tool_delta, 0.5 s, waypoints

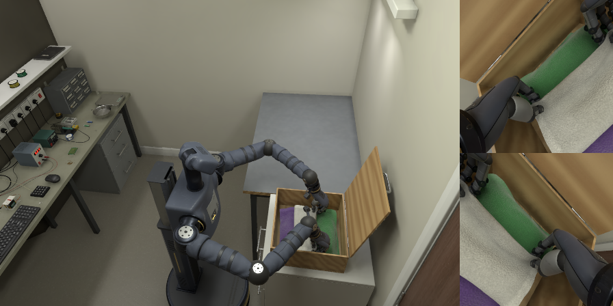R 318 1443 915, -23 97 4, 97 23 3, 1, tips 13 37 124, 22 51 126, 8 55 127, -13 49 122, -28 51 110. L 357 1443 1121, -23 97 4, -89 -23 38, 3, tips 16 -38 124, 21 -56 127, 7 -56 127, -13 -49 122, -28 -50 110. Base. Camera 1517, -4 67 74, 100 7 0

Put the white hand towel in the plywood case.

R499504496492498500554t502475501i499531500m496526498r500532500l501533500 L499496496508499499554t499526500i500474498m497474498r500468500l500467499 B500500500
